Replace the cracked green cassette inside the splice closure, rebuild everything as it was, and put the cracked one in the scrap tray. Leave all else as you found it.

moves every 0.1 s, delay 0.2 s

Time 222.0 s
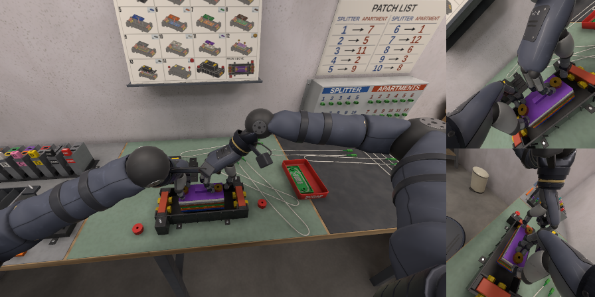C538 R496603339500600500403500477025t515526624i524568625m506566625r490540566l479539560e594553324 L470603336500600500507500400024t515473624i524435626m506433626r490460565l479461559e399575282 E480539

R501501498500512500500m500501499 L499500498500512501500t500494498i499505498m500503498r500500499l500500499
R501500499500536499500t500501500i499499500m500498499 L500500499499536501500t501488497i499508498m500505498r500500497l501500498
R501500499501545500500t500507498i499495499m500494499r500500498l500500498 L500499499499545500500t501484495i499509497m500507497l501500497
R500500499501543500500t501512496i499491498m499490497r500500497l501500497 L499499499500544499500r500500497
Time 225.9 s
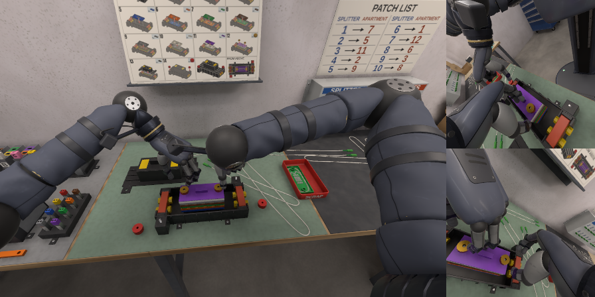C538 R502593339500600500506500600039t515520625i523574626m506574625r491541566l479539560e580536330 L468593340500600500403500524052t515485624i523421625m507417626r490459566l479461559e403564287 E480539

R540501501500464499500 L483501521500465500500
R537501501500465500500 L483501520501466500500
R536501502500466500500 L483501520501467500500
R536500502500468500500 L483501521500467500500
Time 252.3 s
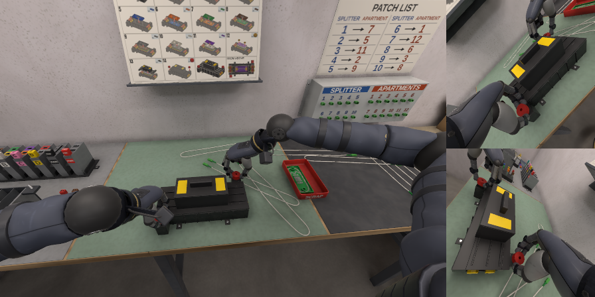C538 R510609357500600500408500540019t516531624i524565625m506566625r490540564l479539557e605554316 L456609317499600499479499402019t517469623i524436625m506435625r491460562l479460556e377562263 E480539

R500499500500540500500t501516495i498492498r500500497l500500498 L499499500500540499500r499500497l500500498
R500499500500541500500r500500497l500500498 L499499501500541500500
R500499500501541500500 L499499501500541500500t498486496r500499498l500499498
R500499501501541500500t500515495r500501498l500501498 L500499501500541499500
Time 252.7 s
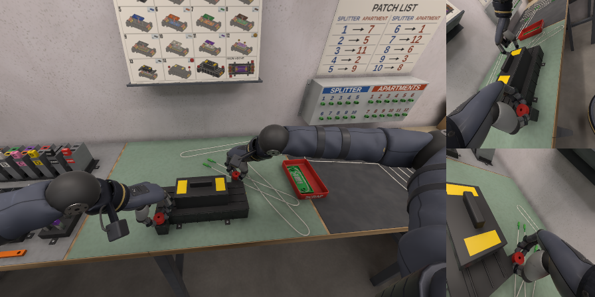C538 R510609356500600499446501584019t516531624i524565625m506566625r491540560l479539554e603554317 L456609317500600500428499431019t516469624i524436625m507435625r490460559l479460553e372560256 E480539

R500499501500544500500 L500499501500544499500e513518517
R500499501500548500500 L500499501500548499500r499499499l500499499
R500499501500539499500t500508498i499496499m500495499 L500499502500540499500t499492498i500504499m500504499r500499500
R501499500500521499500t501500500i500501500m500501500r500499501l500499501 L501499501500522499500t501500500i500499500m500501500r500501500l500500501
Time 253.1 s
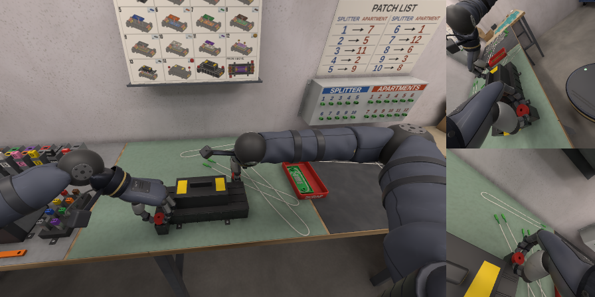C538 R510610357500600500508500600019t515530624i524564625m506565625r491540558l479540552e592556326 L456610318500600500401500488019t516470624i523437625m507435625r491459557l479459552e375564260 E480539

R502499499500508500500t501499500i500503500m500502500 L501499501501508500500t500501500i500498500m500498500r500501501l500501501
Rt501498500i500504500m500503500 Lt499503500i499497500m500497500
Rt500497500i500504500m500504500 Lt499503500i500496500m500496500
R500500500i500503500 Lt499503500
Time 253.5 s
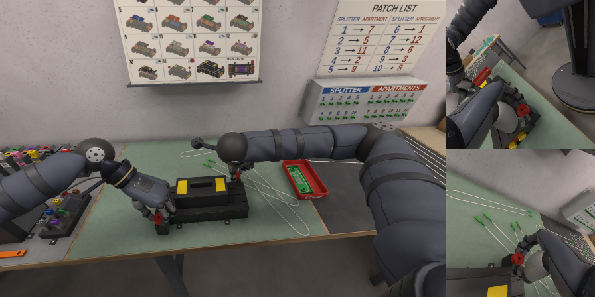C538 R510609357500600500537500593024t515528624i524567625m506567625r491539559l479539553e582558331 L456610318500600500402500517024t517472624i524435625m507433625r490460558l478459552e380567267 E480539

Li500498500
R500500500500488500500t500498500i500501500r500500504l500500503 L500500499500489500500t499502500i500498500r500500502l501501502
R500500500500467500500t500498500r500500503 L499500499500468500500l501501504e484493480
R501500499500456500500l501499503 L500500498500456500500r500499505l500501503
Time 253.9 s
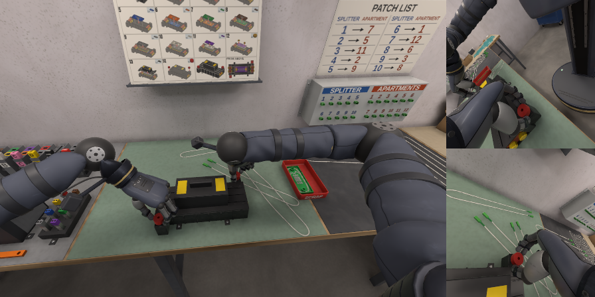C538 R510609357500600500534500594029t515526624i524570625m506570626r491539559l479539553e582558330 L456610318500600500401500515029t516475624i524431625m507430626r490460558l478459552e381567267 E480539

R502499498500455500500r500500502l500500502e539494477 L501499498500455500500t499501500r500500504
R501500499500456500500 L501499499500457499500r500501503l500500502
R500500501500458501500r499500502l500500502 L500499500500458499500r500501503e495500490
R500500501500459501500r499500502 L499500501500458500500m499499500r500500502
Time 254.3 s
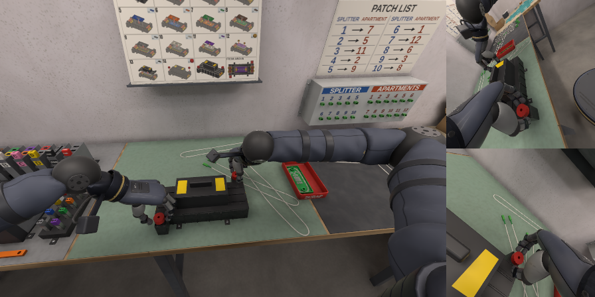C538 R510609357501600500473500596031t515524624i524570625m506570626r491539563l479539557e595556323 L455610318499600500411500455031t515476624i524430625m507430626r490460563l478461556e374563258 E480539

R501500501500460501500l501500502e515495488 L499500503500459500500l500500502
R501501502500461501500r500501501 L501501502499461500500r500499501
R501500501500462501500r500501501 L501500501500461500500
R500500500500462500500r500501501 L500499500500462500500r500500501l501500501
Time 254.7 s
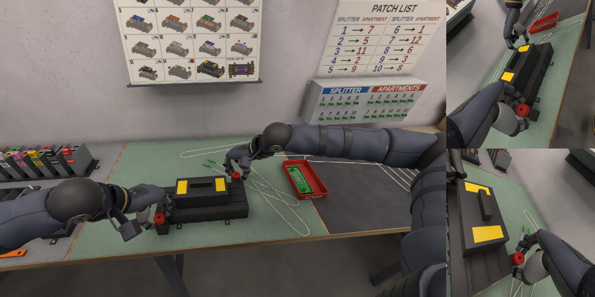C538 R510610357501600500422501563031t515524624i524570625m506570626r490539565l479539559e605554316 L456610317500600500453500412032t515476624i524430625m506429626r490460565l478461558e373564256 E480539

R500500500500462500500 L500500499500462500500e520504527
R500499501500461500500t500504500i500495500m501495500e486512511 L500501500499460500500t500496500i500505500m500506500
R500500501500455500500 L501501501499455500500
R500501500499456500500i500495500m500494500 L501500500499457501500t500496500i500505500m500506500e534503534
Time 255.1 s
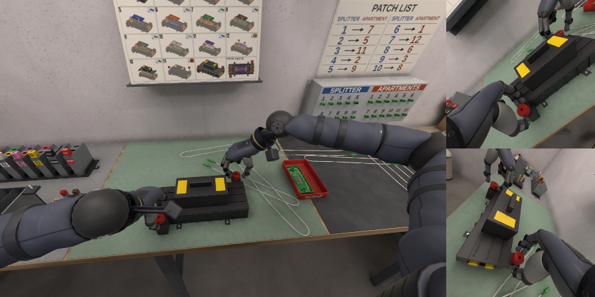C538 R511609357501600500401501511031t515524624i524570625m506570626r490540566l479539559e604555317 L456609317501600500509500400032t515476624i524430625m506429626r490460566l479461559e379566265 E480539

R500500500500473500500t500503501i500499500m500499500 L501500500500473501500t500496500i500504500m500504499
R500500499500496500500t500503501 L500500499500496501500m500501499
R501500498500523500500t500499500i500498499m500498499 L500500498499523501500t500499500i500501500m500502499
R501500498501541500500t500505498i499494499m500495499r500500499 L500500498499541500500t501493498i499504499m500505498r500500498l500500499e469489471
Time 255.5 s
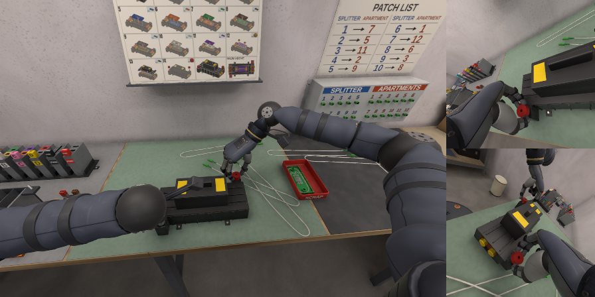C539 R510609357500600500407500463023t515528625i524567626m506566626r490540566l479539559e595559323 L456610317501600501554500416022t515472624i524436626m506435626r490460566l479461559e391568277 E480539

R501499499501544500500t501512496i499491498m500492497r500500497l500500498 L499500499500544500500t500486496i499507498m500509497r500500497l500500497
R500499500500542500500t502517494i498490497m499489496 L499500499500542500500t500483495i499509497m500510497
R500499500500540500500t502516495r500500497l501500497e512490491 L499500500500540500500r500500497
R500499500501539500500t502516495i498490497m499489496r500500497 L499499500500539499500t499484495i498510497m499511496r500500497l501499498
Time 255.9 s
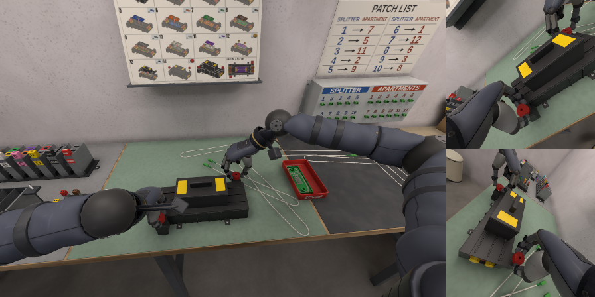C538 R511610357501600500401501517020t514530624i524565625m507566626r490540564l479539558e603558318 L456610318500600500502500400020t517470624i524436626m506435625r490460564l479461557e381565268 E480539

R500499500501538500500l501501497 L499499499500539499500l501499498
R500499500501539500500r500500497 L499500500500540499500r500500497l501499498e492491487
R500499500500540500500l500500498 L499500500500540499500i499510497r500500497l500500498
R500499500500541501500r500501497l500500498 L499499500501541499500
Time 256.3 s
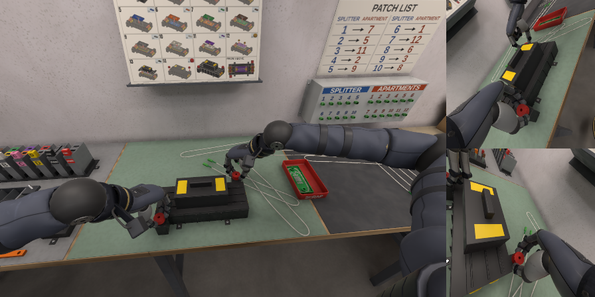C538 R510610357501600500427501569019t515530624i524565625m506564625r490540561l479539555e605555316 L456610317500600499446499416019t516470624i523437625m506436626r491460561l479460555e373563257 E480539

R500499500501541500500 L499499501501541499500r500499498l500500498
R500499500500542500500 L499499501500542500500
R500499500500545500500t500517495r500501498l500501498 L499500501500545500500
R500499500500547499500t500514496i499492498m500493497l500501499 L500499501500547499500t499487496i499507498m500508497r499499499l500499499
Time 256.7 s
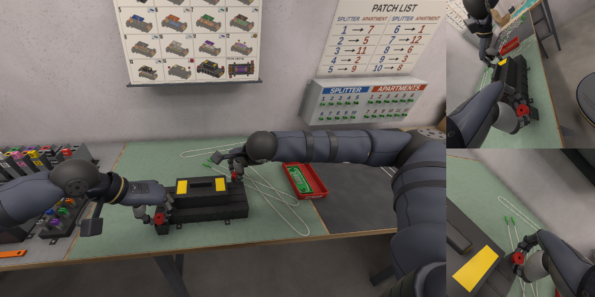C538 R510610357500600500489500599019t515530624i524565625m506564625r490541558l479540553e594557324 L456610318499600500405499469019t516470624i524437625m506436625r491459558l479460552e374562259 E480539

R500499500500533499500t500505499i500497499m500497499r499500500 L500499501500533499500t499495499i500503499m500503499r499500500l500499500
Rt501500500i500501500m500501500r500499501l500499501 Lt500501500i500499500m500499500r500501500l500500501
R501499500500485500500t501499500i500503500m500502500 L500499501500485500500t500502500i500498500m500498500l500501501
R501500500500462500500t501498500i500504500m500503500e536494483 L500500500500463500500t500503500i500497500m500497500e483492478
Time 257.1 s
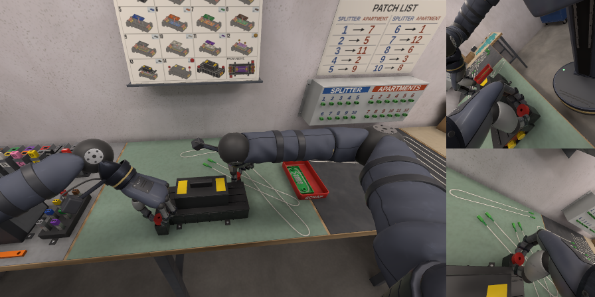C539 R510610356500600500534500594021t514528624i524564625m506564625r490541557l479541552e583559330 L456610317500600500401500515020t516471624i524437625m506435626r490459557l479459552e380565266 E480539

R502500499500454500500t500497500i500505500m500504500 L500500499500456500500t500504500i500496500m500496500
R501500499500456500500i500503500 L501499499500457500500t499503500i499494500m500496500r500500502l501501502
R501500500500458500500m500503500r500500502l501500502 L501500500500458499500t499503500r500499505l501502503
R501500500500458500500t500498500r500500504e525495481 L501500500500459499500i499498500l500501505e496505492
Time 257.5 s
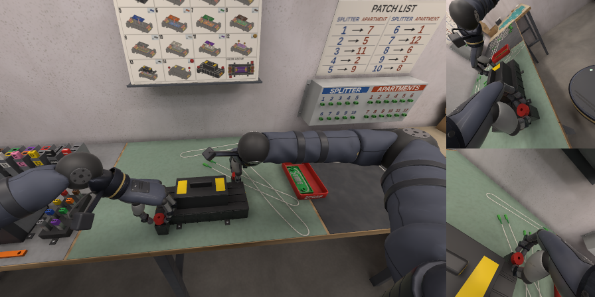C538 R510610357500600500483500599028t515526624i524569625m506568625r490540558l478540553e593558325 L455610318499600500407499464028t516475624i524432625m506431626r491460558l478460553e374562260 E480539

R501500500500459501500r500499504l500500504e519491484 L498500503500459500500r500501503l500500504e500515498
R500501502500460501500r500498503 L499500503499459500500i500501500r499500502
R500500502499461501500r500500502l500500503 L501500501500460500500r499500502l500500502
R501500500499462501500r500500502 L501500500500461500500r500500502
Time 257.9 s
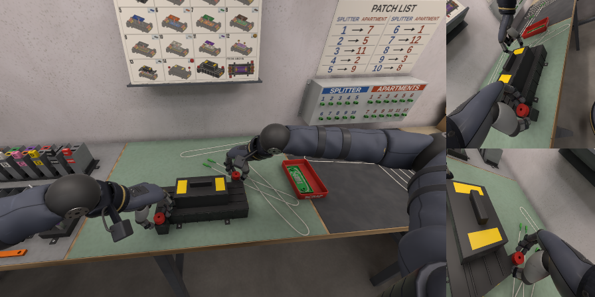C538 R510609357501600500429501571031t515524624i524570625m506570626r491540562l479539556e604555317 L456610318500600500444500417032t516477624i523429625m506429626r491460563l479461558e372563256 E480539

R501499500500462501500l500500502 L500500500500461500500r500500502
R500500500500461501500t500501500m500499500r499501503l500500502 L500500501500461501500i500501500m500502499r500500502
R500500501500457500500t500505500i500496500m500495500 L501501501499458501500t499496500i500505500m500506499e530506535
R500501501500453500500 L501501500499453500500e536501538
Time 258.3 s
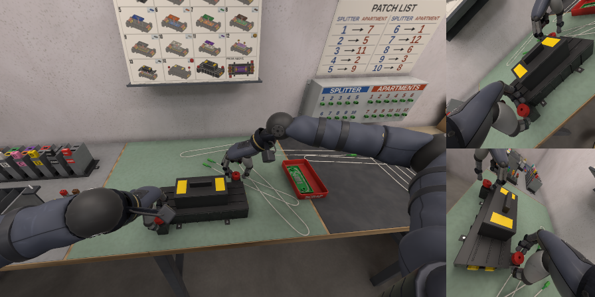C538 R511609357500600500401500513031t515523624i524570625m506570626r490539564l478539559e603556318 L456609318501600501507501400032t516477624i523430625m506430626r490460565l478461559e380568266 E480539

R499500500500462501500t500505500i500496500m500494500 L501500500499462501500t500496500i500505500
R500500499500480501500t500504500i500501500m500500499 L500500500499481501500t500496500i500504500m501499500
R501499499501507500500t500504499i499498500m500497499 L500500498499507501500t500499500
R501499498500533499500t501510497i499494498m500494497r500500497l501500498 L499500498500532501500t501494499i500503499m500503499r500500499e474490478
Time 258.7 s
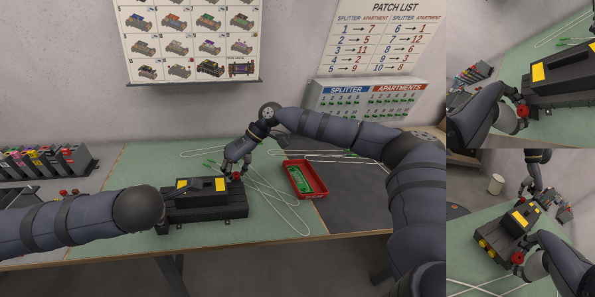C539 R510609357500600500407500463023t515528624i524567625m506565626r490540566l478539560e596558322 L456609318501600500554500416024t515473624i523435626m506434625r490460566l478461559e390569276 E480539

R500499498500544499500t502516494i499490497m500490496 L499500498500544500500t501489497i499506498m500507498r500500497l501499497
R500499499501543500500t502515495m500489496l501500497 L499500498500543500500t501484495i499509497m499509497
R500499499501540501500t502515495m500489496r500500497 L499500499500541500500t500484495r500500497
R500499499500539501500l501500498 L499499500500540500500t499483495i499511497m499509497r500500497l501500498e479491472
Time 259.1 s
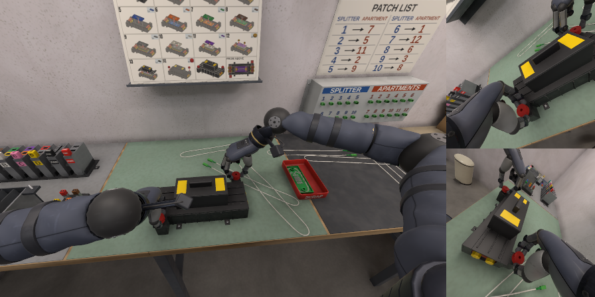C538 R511610357501600500401501516020t515531623i524566625m506566625r490540563l479539558e603556317 L456610318500600500504500400021t516471624i524436626m506435625r490460564l479460557e380566266 E480539

R500499499500538500500r500500497l501500498 L499499500500538499500t499484495l500500498
R499499499500539500500r500500497l500500498 L499500500500538499500r500500497l500500498
R499499500501540500500 L499500500500540499500i498510497r500500497l500500498
R500499500501541500500t502516495i498492498r500501497l500500498 L499499500500541499500
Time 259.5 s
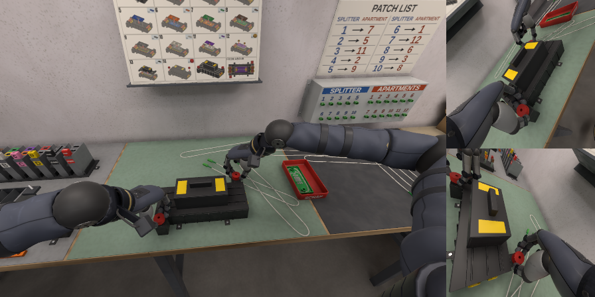C538 R511610357500600499422501562020t515531623i524566625m506566625r490540561l479540555e605555315 L456610317500600500454500411020t516471624i524436625m506436625r490460561l479460555e374563258 E480539

R499499500500541500500t502514496i498493499m499491497l500501498 L499499501500541499500r500499497l500499498
R499499500500541500500t502512497i499494499r500501498l500501498 L499500501500541500500
R499499500500543500500t502510497i499495499m500493498r500501498l500501498 L500500501500543500500
R500499501500546500500t501511497r500501499 L500499501500547500500r500499499l500499499
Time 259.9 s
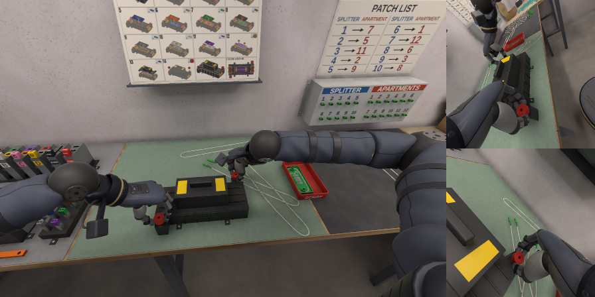C538 R510610357500600500479500598020t515530624i524565625m506565625r490541558l478540553e596558323 L456610318500600500408500460020t516471624i524436626m505436625r490459557l478459552e374563258 E480539

R500499501500542499500t501507498i499497499m500496498e461503520 L500499501500543499500t500490497i499506498m500504498
R500499500500525499500t500502500i500499500m499500500r500500501l500500501 L500499501500526499500t500498500i500501500m500501500r500500501l500500501
R500499500500510500500t500499500i500502500m499502500r500499501 L500499501500510500500t500501500i500499500m500499500r500501501l500501501
Rt501499500i500503500m500503500 Lt499502500i500498500m500497500
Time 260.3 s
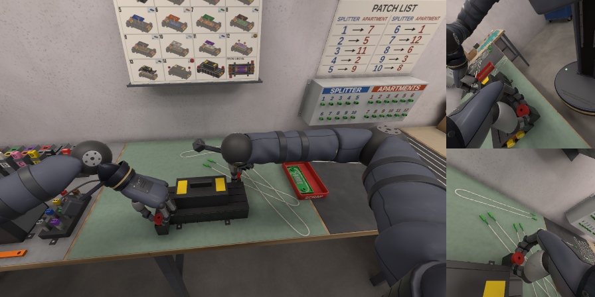C538 R510610356500600500532500595021t515529624i524565625m506565625r490541556l478541551e584559329 L456610318500600500401500513021t516471624i524436625m505436625r490459557l478458552e379565265 E480539

Rt501498500i500505500m500504500 Lt499503500i500497500m500496500
Rt500498500 Lt499503500i500496500m500496500
Ri500502500 Li500496500
Rt500498500m500501500r500500502l500500501 Lr500500503l500500502
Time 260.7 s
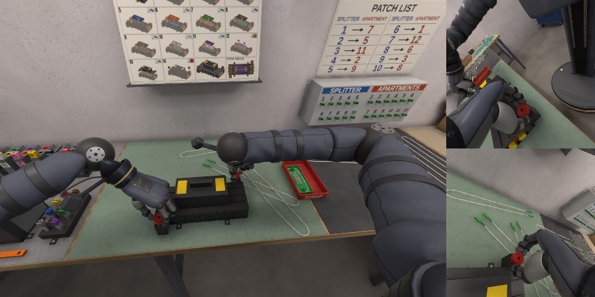C538 R510610357500600500536500593028t515526624i524570625m506569625r490541558l478541552e582559330 L455610318500600500402500518028t516475624i524432626m505432625r490460558l478459553e380566267 E480539

R500500500500492500500t500498500r500500504l501499504 L501500500500492500500t500501500m501499500r500501504l500500503
R500500500500472500500m501501500r500499504 L500500499500472500500l501501503e486493483
R501500499500457500500r500500506l500500503 L500500498500458500500r500499504l501500502
R502499498500455500500t500499500l500500503e540493477 L501499498500456499500r500499504l500500502
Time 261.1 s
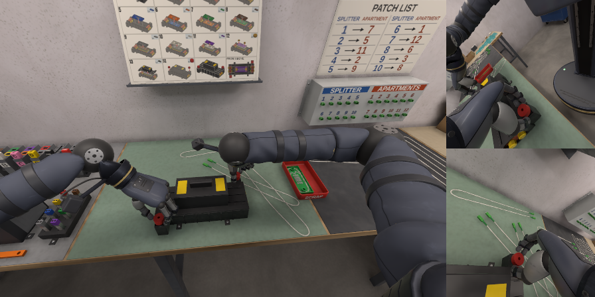C539 R510610357500600500526500597030t515524624i524570625m506570626r490540560l478540555e583559330 L456610318500600500400500507031t515476624i524430626m506430625r490460561l478460555e380566266 E480539

R502499499500458500500l500500502 L501499499500458499500l500500502
R501500500500459500500r500500502 L500500500500459500500e492498488
R500501501500459501500l500500501e523496482 L500501500500459500500r500500501l501501503e498515494
R500500502500459501500 L498500504500458500500l500500501
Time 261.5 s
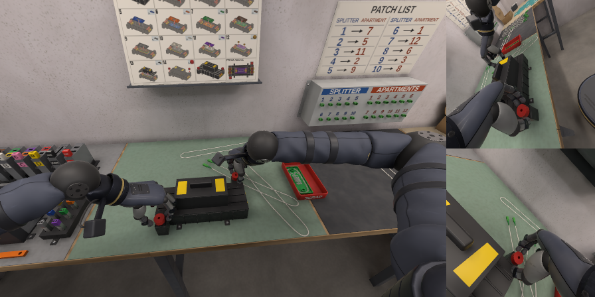C538 R510610357501600500462501593032t515524624i524570625m506570626r490540565l478540558e598557322 L456610317500600500416500445032t515476624i524430626m507430625r490460565l478460557e373561257 E480539

R500500503500460501500 L498500505499459500500m498499500l500500501
R501501501499462501500l501499501 L500500502499461500500
R501499500500462501500 L501499500500461500500l501501501
R500499500500461500500e491500508 L501500499500461500500
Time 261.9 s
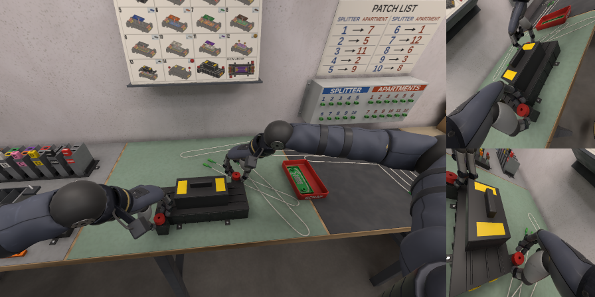C539 R511610357501600500416501554032t515523624i524570625m506570626r490540566l478540559e605556315 L456610317500600500462500408032t515476624i524430626m506430625r490460566l478460559e374565257 E480539

R499500501500460500500t500504500i500496500m500495500 L500501500499460501500t500496500i500506500m500504500
R499500501500456500500t500505500m500494500 L500501501499455501500m500505500e533505537
R500501500500454500500i500496500m500494500 L501500501499454501500t500496500i500507500e534492538
R500500500500469501500t500504500i500501500m500499500 L501499500500469501500t500496500m500505500e523485526
